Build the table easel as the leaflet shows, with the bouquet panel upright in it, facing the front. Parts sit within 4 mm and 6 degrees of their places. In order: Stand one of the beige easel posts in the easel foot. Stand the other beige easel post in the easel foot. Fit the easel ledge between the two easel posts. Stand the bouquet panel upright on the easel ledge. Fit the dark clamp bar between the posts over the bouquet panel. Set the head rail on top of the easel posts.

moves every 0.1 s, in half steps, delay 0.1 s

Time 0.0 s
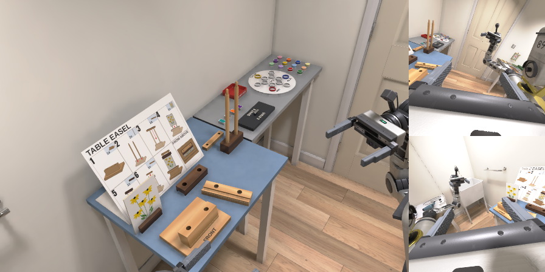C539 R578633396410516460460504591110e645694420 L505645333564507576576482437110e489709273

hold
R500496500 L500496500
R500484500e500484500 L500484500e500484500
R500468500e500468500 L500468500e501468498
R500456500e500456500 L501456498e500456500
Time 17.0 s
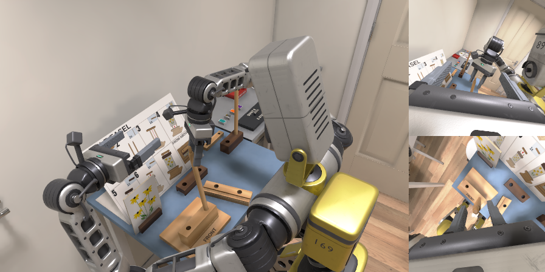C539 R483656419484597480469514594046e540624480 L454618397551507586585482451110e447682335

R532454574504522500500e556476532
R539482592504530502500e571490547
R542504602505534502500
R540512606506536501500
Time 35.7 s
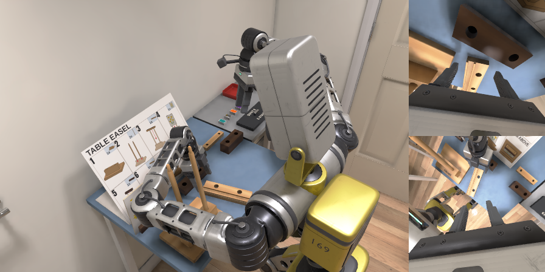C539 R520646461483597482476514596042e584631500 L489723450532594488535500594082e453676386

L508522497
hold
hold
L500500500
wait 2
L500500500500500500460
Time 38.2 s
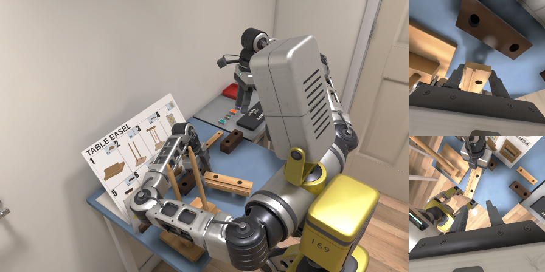C539 R520646461483597482476514596042e584631500 L490714449532594488535500594055e452670386

L460434486496478498500
L455424484496472498500
L448416483496470498500e478442470
L446414482495470498500e481438469
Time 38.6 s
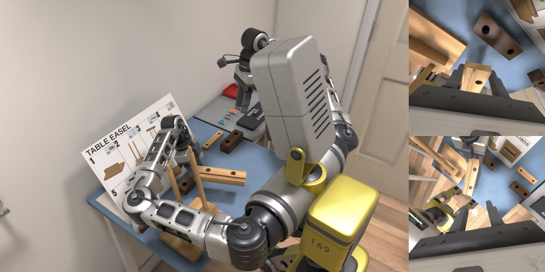C539 R520646461483597481476514596042e584631500 L481700446535593492517502598055e447662380

L446412482495468498500e486436472
L446414482494468499500e490438469
L445414482494470499500e495430472
L446414482496470498500e498436475
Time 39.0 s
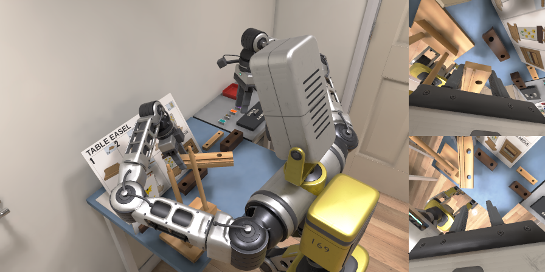C539 R520646461483597482476514596042e585631500 L469681442537593497494506600055e445647374

L446412482496468498500e503438475
L447412481496468498500e507434479
L449414477495468498500e513432475
L454416470495468498500e514440473
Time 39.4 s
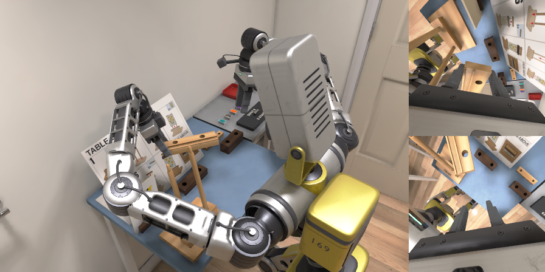C539 R520647461483597482476514596042e585631500 L458662438538592503471509595055e446633368

L467420457496466500500e510446458
L480428443496466500500e505458445
L498440427495466498500e501472426
L514452416495466498500e497486413
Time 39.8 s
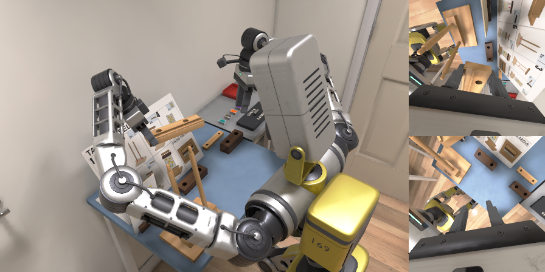C539 R520647461483597481476514596042e585631500 L452644425537592510445513582055e448624357

L527462411496470498500e498494407
L535470408496472498500e503498405
L539476410495474498500e514494405
L536484415495476498500e518500412
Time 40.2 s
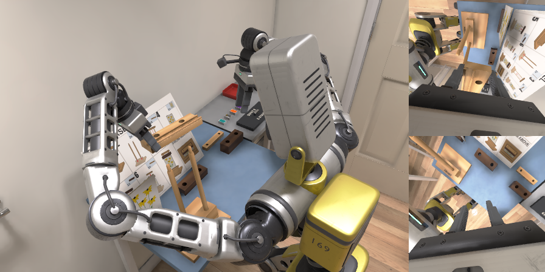C539 R520646461483597481476514596042e585631500 L457638408535593515430515569055e449623336

L529504436496482498500
L520524461499490497500
L509520484
hold
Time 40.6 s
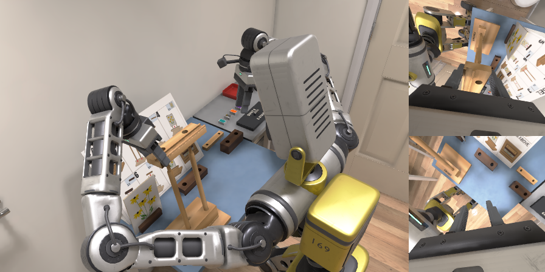C539 R520646461483597481476514596042e585631500 L463640396534593517422518560055e450626325

L500500500
hold
L500500500
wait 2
L503512499501500503500
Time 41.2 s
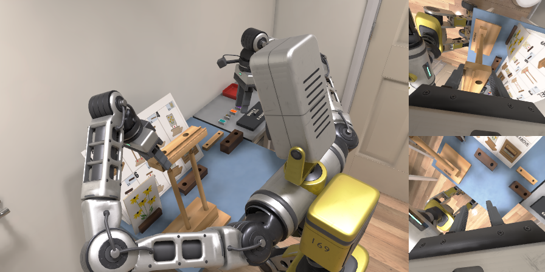C539 R520646461483597482476514596042e585631500 L463640396534592517423518561055e450626325

L505526498
L506534496
L504536495
L504538495
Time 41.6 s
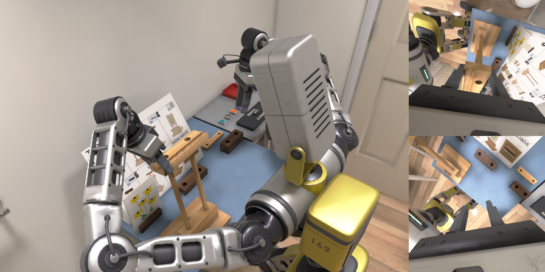C539 R520646461483597482476514596042e585631500 L464647395533593517422516561055e450629322

L506536496
L505528498
L501518498
L501510498
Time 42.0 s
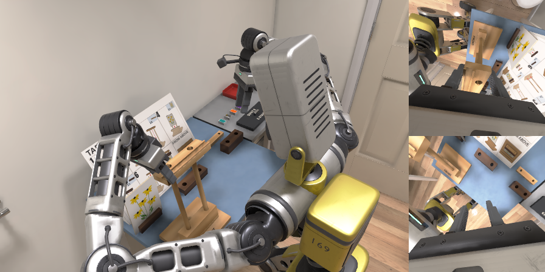C539 R520646461483597482476514596042e585631500 L465653395533593517422517561055e449633320

hold
hold
hold
hold
L503516499
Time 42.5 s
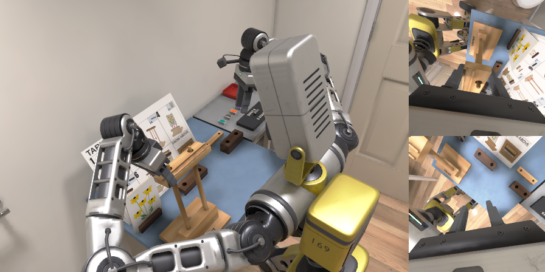C539 R520646461483597482476514596042e585631500 L465654394533593517422516561055e449633320

L506536496
L508558493
L510570492
L513578491
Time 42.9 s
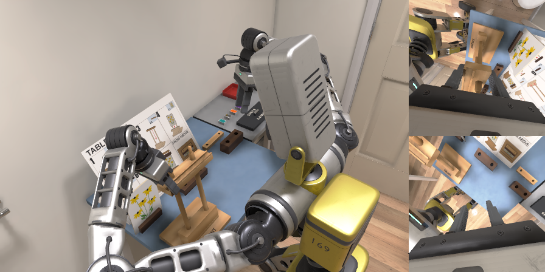C539 R520646461483597482476514596042e585631500 L467667393533593517422516561055e449638316

L513580491
L511580490e508526473
L511580490
L513580491
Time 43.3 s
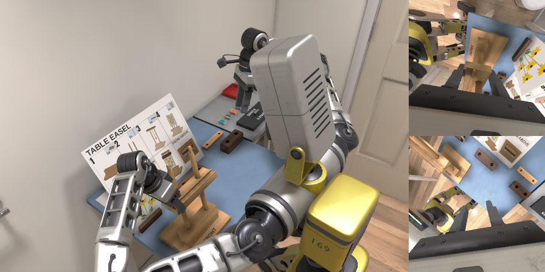C539 R520646461483597482476514596042e585631500 L470685391533593517422517561055e451644311

L512580492
L510578492
L510574492
L509562491
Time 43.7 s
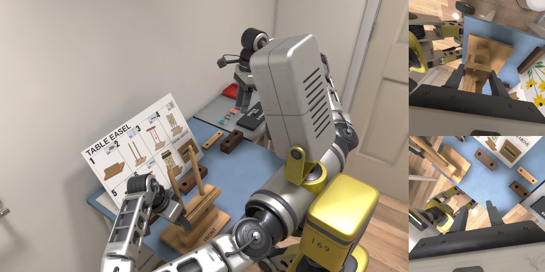C539 R520646461483597482476514596042e585631500 L472702389533593517422517561055e451650308

L508548493
L506536496
L503526497
L503512499
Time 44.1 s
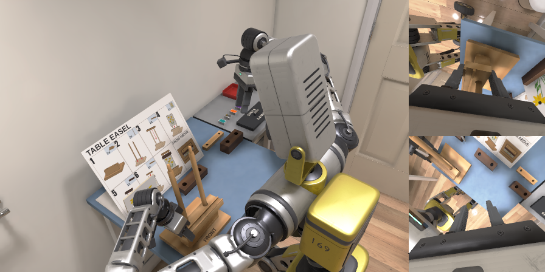C539 R520646461483597482476514596042e585631500 L473709388533593518422516561055e452652307

L501504498
hold
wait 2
L501504498498500499521
hold
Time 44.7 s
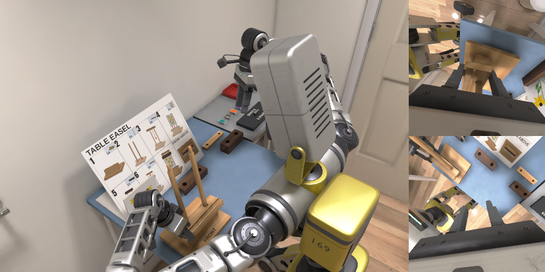C539 R520647461483597482476514596042e585631500 L473709388533593517422517561064e452652307

L500504500500500500500
hold
hold
hold
L491472496
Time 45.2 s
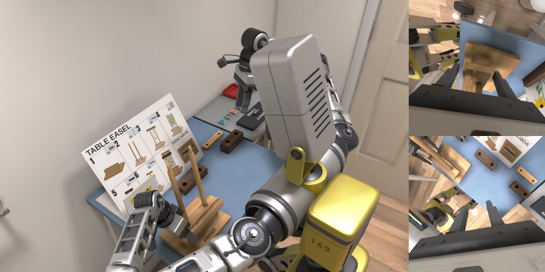C539 R520646461483597482476514596042e585631500 L473710388533593517422517561076e452653307

L479444493
L464426501501500503500
L451418517500500504500
L439422538500500509500e480458539
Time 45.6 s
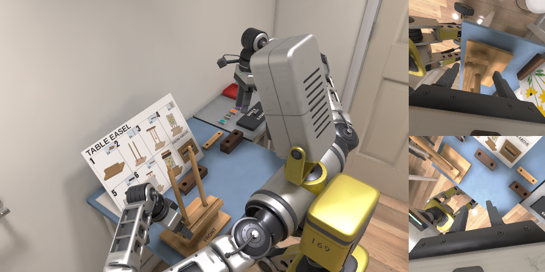C539 R520646461483597482476514596042e585631500 L467697388532593518422515561076e452650307

L432432553501500512500
L432436559503498512500
L431438561503498512500
L431440565503500512500
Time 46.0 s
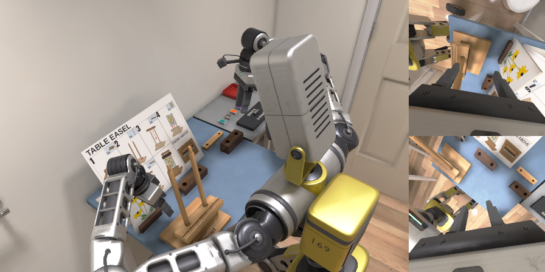C539 R520646461483597482476514596042e585631500 L453682399524595519421508560076e447640320

L435444567501500512500
L445456559502500510500
L457470546503498508500
L477484527502498505500
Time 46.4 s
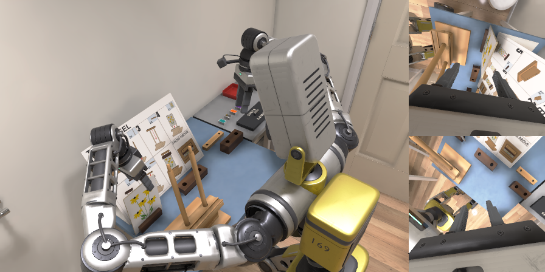C539 R520646461483597482476514596042e585631500 L440671412517596520420502560076e444634333

hold
hold
hold
hold
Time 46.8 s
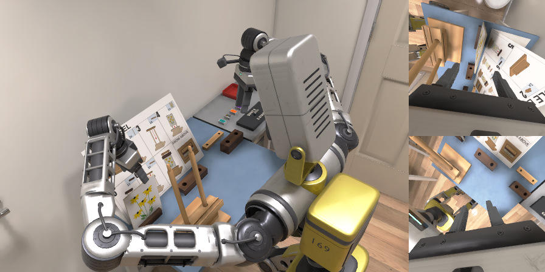C539 R520646461483597482476514596042e585631500 L438670415516597521420500560076e444634335

L505526504500500500460e500502500
L508552510500500500460e497508501
L511566514500500500475
L511566514
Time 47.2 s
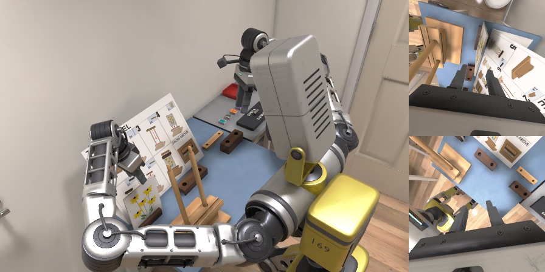C539 R520646461483597481476514596042e585631500 L440677416515597521420500560034e444635335

L508554510
L506538507
L505520504
hold
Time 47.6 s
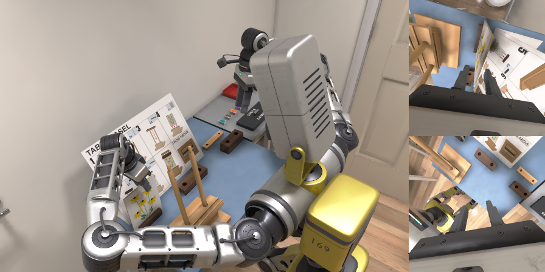C539 R520646461483597482476514596042e585631500 L441687418516597521420500560034e443638335

L500500500
hold
hold
L500500500500500500466
hold
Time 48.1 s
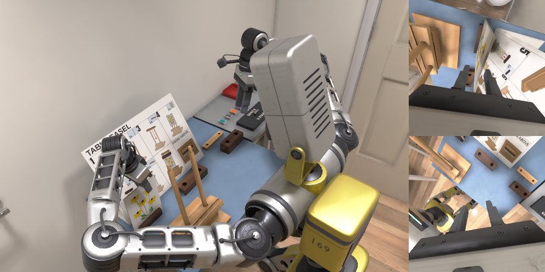C539 R520646461483597482476514596042e585631500 L441688418515597521420500560003e443638335

hold
hold
L500494500
L500486500
L500470500
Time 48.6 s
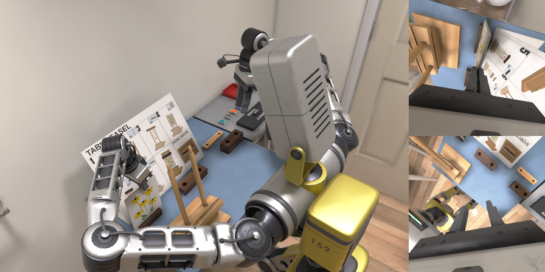C539 R520646461483597482476514596042e585631500 L441687418515597521420500560003e443638336

L500456500
L500452500
L500456500
L500468500
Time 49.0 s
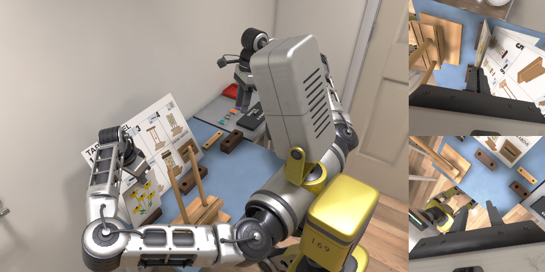C539 R520646461483597482476514596042e585631500 L441678418515597521420500560003e444635336

L500486500
hold
hold
hold
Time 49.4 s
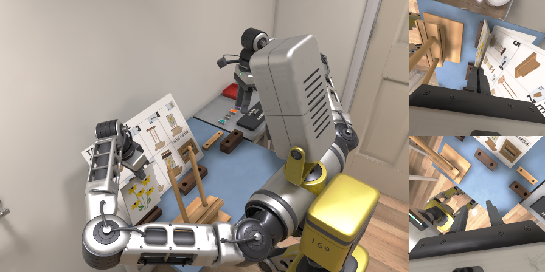C539 R520646461483597482476514596042e585631500 L441675418515597521420500560003e444634336

hold
L509490480
L520480456499500497500
L528470434497502497500
L534466421497502497500
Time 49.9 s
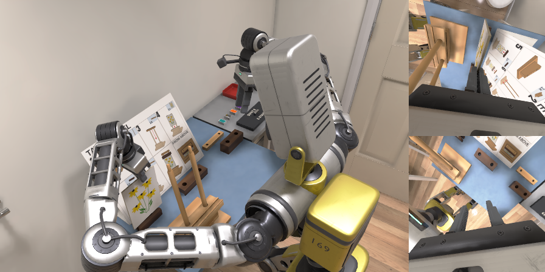C539 R520646461483597481476514596042e585631500 L446671408517597520420502560003e445635329

L537464414497500497500
L538462412495500496500
L540460413495502496500e526510437
L545460415496502494500
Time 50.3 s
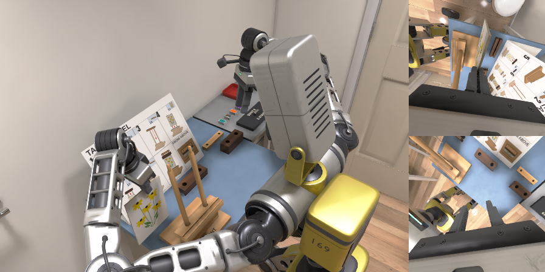C539 R520647461483597481476514596042e585631500 L454662389519596518421505561003e450637315

L561458433494500493500
L573458460493502492500
L576468510493502492500
L572480554494502493500
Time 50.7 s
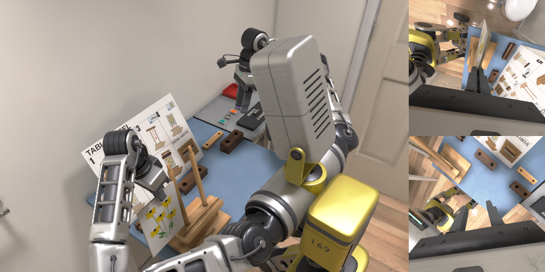C539 R520646461483597482476514596042e584631500 L467655383524596514421510561003e452636312

L566490578494502493500
L558496585496500494500e490444576
L550502588498500495500e493450578
L538510585498500495500e496462577
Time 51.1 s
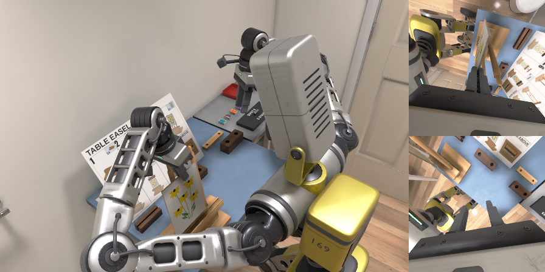C539 R520646461483597482476514596042e584631500 L481655403528596510422516561003e450624328

L513524568
L491532544
L488522521
L495508506
